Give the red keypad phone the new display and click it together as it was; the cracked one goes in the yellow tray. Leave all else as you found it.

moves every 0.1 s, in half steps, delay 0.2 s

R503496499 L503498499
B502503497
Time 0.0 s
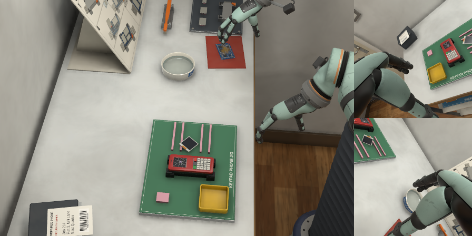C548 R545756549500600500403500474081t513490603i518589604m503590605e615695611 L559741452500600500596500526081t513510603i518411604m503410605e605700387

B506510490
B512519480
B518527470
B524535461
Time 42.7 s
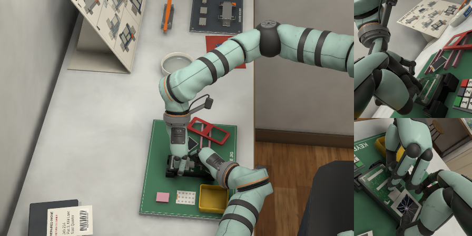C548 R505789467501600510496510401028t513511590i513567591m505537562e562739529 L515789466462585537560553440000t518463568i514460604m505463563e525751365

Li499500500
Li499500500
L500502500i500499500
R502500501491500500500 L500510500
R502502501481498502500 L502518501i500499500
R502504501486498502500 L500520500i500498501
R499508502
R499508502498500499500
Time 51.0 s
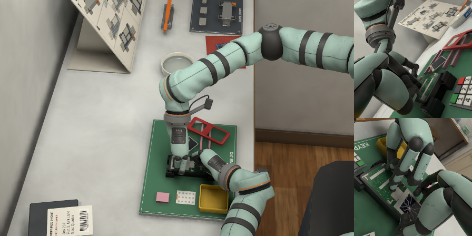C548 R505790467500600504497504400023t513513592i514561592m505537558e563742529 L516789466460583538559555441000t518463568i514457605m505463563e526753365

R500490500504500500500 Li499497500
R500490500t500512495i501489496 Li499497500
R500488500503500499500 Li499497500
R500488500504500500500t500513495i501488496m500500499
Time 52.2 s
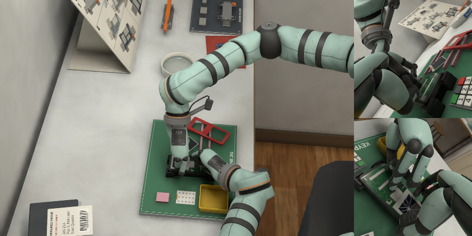C548 R505790467500600509497509400023t513513594i514560592m505538553e562741529 L516789466460583539559555441000t518463568i514457605m505463563e526753365

hold
R500486500
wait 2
R500486500t501515493
R500486500504500500500
Ri502488495
Li499496500
Li499496500
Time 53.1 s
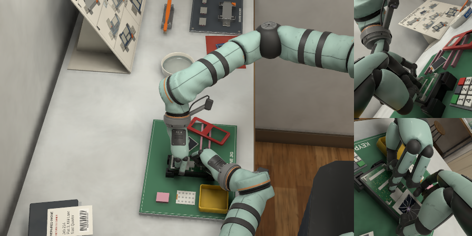C548 R505790467500599510497510401023t513513594i514560592m505538553e562740528 L516789466460583539559555441000t518463568i514457605m505463563e526753365

Li499496500
Li499497500
R500484500
hold
Rt501508497i501495498
Rt500495502i499509504m500499507 Li500497500
Ri498510504 Li500498500
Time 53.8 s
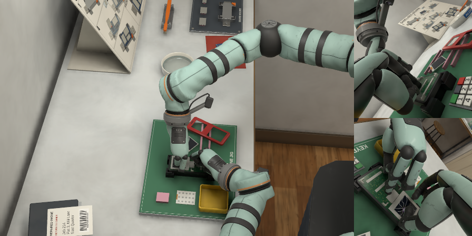C548 R505787467500599511497511401005t514526588i516550588m505538553e561739528 L516789466460583538559555441000t518463568i514457605m505463563e526753365

Rm500500506 Li500498500
Rm500500504 Li500498500
Rt500498501 L499498502500500500500i500498500
Li500499500
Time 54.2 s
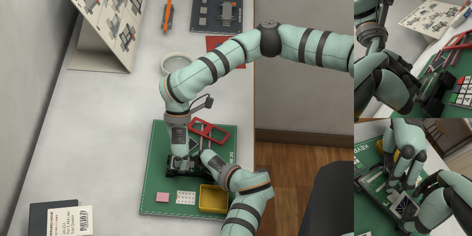C548 R505788467500599511497511401013t514522590i514558591m505537560e561739528 L516790466460583539559555441000t518463568i514456606m505463563e526753365

Rm500500501 Li500498500
Li499497500
Li499496500
Rt500498500i500502500 Li499496500
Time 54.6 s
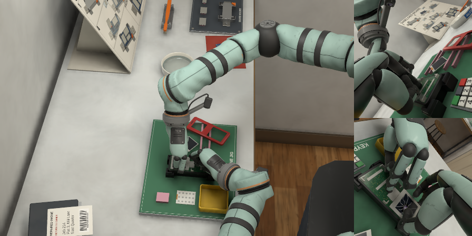C548 R505788467501599511497511401015t514520591i514559591m505537562e561739528 L515789466460583539559556441000t518463568i514459605m505463563e526753365

R500500500496500500500t499492500i499507500 L500498500497498496500i499496500
R501500503490502502500t498491501i499508500 L500492500493498492500i499497500
R501500503487502500500t499494500 L504490500i499496500
R502500501487500500500 Li499497500
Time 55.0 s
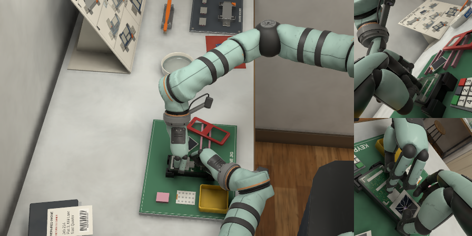C548 R505788467500599510497510401019t514518591i514561592m505537562e561739529 L516789466461584538560554441000t518463568i514458605m505463563e526753365

R503502499490500502500 L505498498i500501500
R503502499t500499500 L504502497
R504502497 L501506498i500501500
R502502496 L501508498
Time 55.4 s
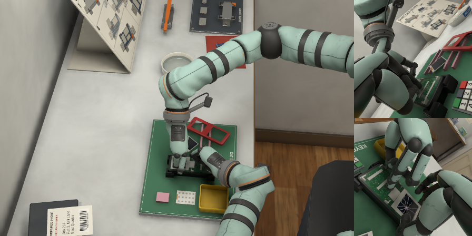C548 R505789468500600501496501400027t513512591i513567591m505537562e564742530 L516788466463586536561552440000t518463568i514459605m505463563e525752365

R501502498 L503510499
R502502501 L500514500
R500502500 L500518500i500503499
R499504502 L499522502i501504499
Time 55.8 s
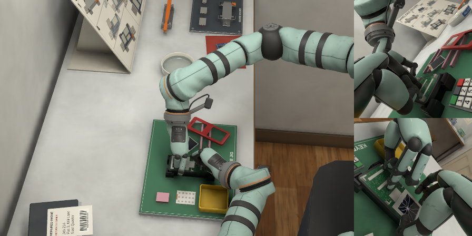C548 R505790467500600501496501400028t513511591i513567591m505537562e564743530 L517789466462585536561552441000t518463568i514458605m505463563e526753365

R499504502 L496522503497498496500
Li501506498
R498502504
Li501507498e498498504
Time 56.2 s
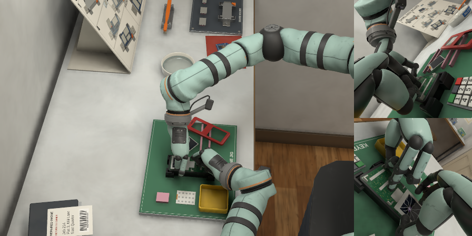C548 R505791467500600501496501400028t513511591i513567591m505537562e564744530 L517789466462585537561553441000t518463568i514456606m505463563e526754365

L496522503
hold
Li501508497
Li501509497
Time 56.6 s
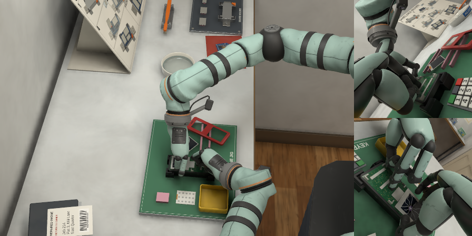C548 R505791467500600501496501400028t513511591i513567591m505537562e564744530 L517789466462585537562553441000t518463568i514456606m505463563e526753365

R497498501 Li502510497
R496498503
Li502510496
Li502511496
Li502512495
R499500502
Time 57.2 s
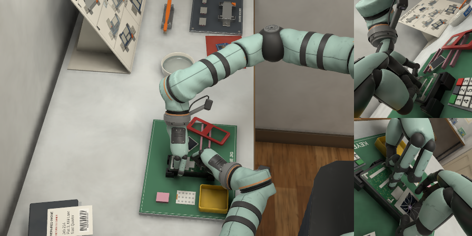C548 R505791467500600501496501400028t513511591i513567591m505537562e564744530 L517789466462585537562553442000t518463568i514457606m505463563e526753365

Rt501505500i501496500
R499498502498500499500t500503500i500495500
Rt500501500i501495500 Li499512495
Ri501495500
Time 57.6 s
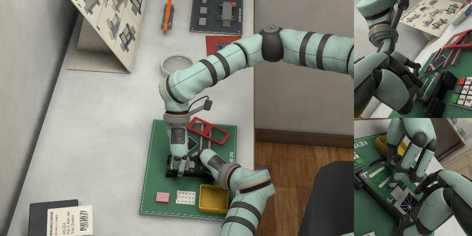C548 R505791467500600501496501400028t513511591i513566591m505537562e564744530 L516789465462585537562553442000t518463568i517457606m505463563e526753365

Rt500503499i500498499
Rt500505499i500497499m500500499 Li502513495
Ri500496499m500500498
R500500500m500500497 Li503515494
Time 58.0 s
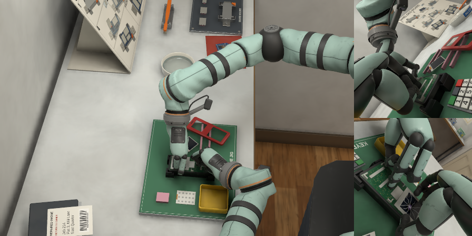C548 R505791467500600500496500400024t513512591i514561591m505537562e564744529 L517789466462585537562553442000t518463568i514457605m505463563e526753365

Rt500505499
Ri501495499m500500498
Rt500506498i501494498
hold
R500498500502500501500t500507498i501493498m500500499 Li503514494
R500496500504500500500
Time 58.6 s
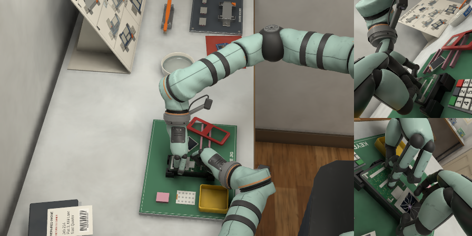C548 R505791468500600500496500400023t513514591i514562591m505537559e564744530 L516789466462585537562553441000t518463568i514459605m505463563e526753366

R499494497505500498500t500508498i501491497m500500498
R499492497504500500500t500509497i501490497 Li503513494
R500492500506500501500t500510497
R500492500506500501500t500511496i502489496m500500499 Li503514494
